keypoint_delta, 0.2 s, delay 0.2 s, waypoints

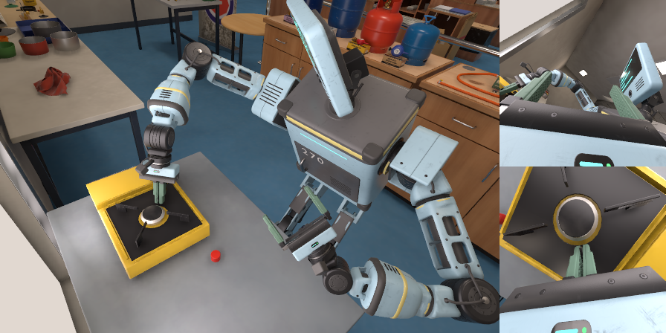R -238 702 621, -4 94 -33, -99 0 13, 4. L 130 510 451, -62 -60 50, 78 -53 34, 110. Base. Camera 792, 5 66 75, 100 -8 0

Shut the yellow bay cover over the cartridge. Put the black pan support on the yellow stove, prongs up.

R501501501514498496482498500 L500500500500500500500500500 B500500500
